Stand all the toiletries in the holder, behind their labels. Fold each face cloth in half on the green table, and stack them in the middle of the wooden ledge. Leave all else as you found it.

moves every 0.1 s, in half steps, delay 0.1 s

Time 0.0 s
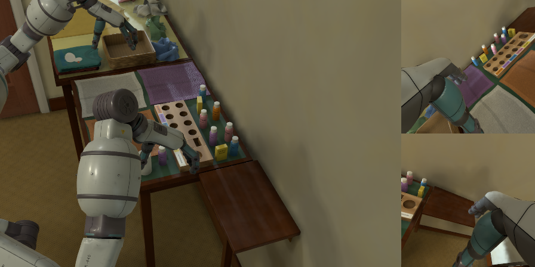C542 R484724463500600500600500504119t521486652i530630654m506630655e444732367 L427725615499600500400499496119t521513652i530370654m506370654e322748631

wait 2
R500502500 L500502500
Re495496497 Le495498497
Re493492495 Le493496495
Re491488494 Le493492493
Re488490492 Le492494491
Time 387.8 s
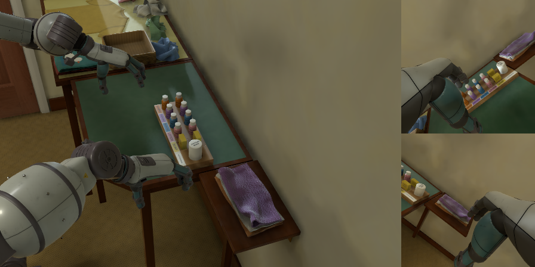C542 R482723437516599505588483545100t521498653i530618655m505618655e385659328 L444723551517598505403517482100t521503654i530382655m506382655e352725631

hold
hold
hold
hold
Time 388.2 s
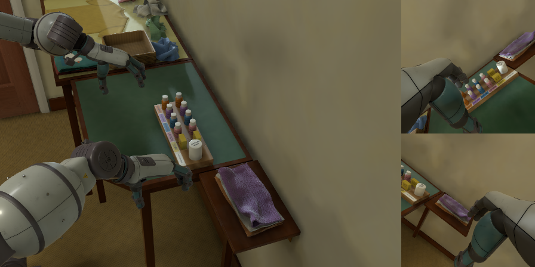C542 R482723437516599505588483545100t521498653i530618655m505618655e385659328 L444723551516598505403517482100t521503654i530382655m506382655e352725631

hold
hold
hold
hold
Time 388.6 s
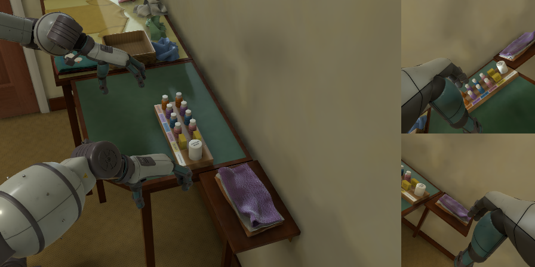C542 R482723437516599505588483545100t521498653i530618655m505618655e385659328 L444723551516598505403517482100t521503654i530382655m506382655e352725631

done
